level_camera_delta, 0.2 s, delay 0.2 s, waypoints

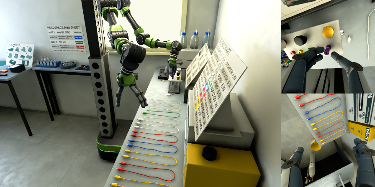R -62 435 718, 13 95 -29, 86 -26 -45, 126, tips 0 -75 146, 12 74 147, -12 74 147. L 250 588 1446, 4 99 16, -53 16 -84, 18, tips 0 16 145, 12 -18 147, -12 -20 147. Base. Camera 757, -2 47 88, 100 3 0

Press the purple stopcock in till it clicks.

R500500501500500500500 L516488516472500511500t500499499i500501499m500500500 B500500500
